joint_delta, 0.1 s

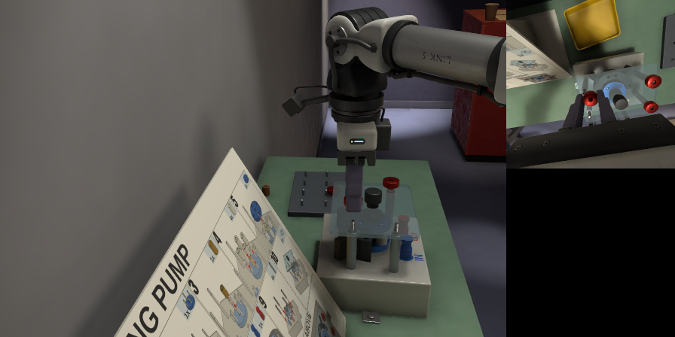R joints -73 109 78 118 68 91 -50, 638 69 1019, -1 -1 -100, 4 -100 1, 25. Torso joints 621. Base. Camera 645 715 1348, 19 -90 -40, -98 -18 -5

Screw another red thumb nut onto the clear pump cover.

R485494514504512490486476 B500500500
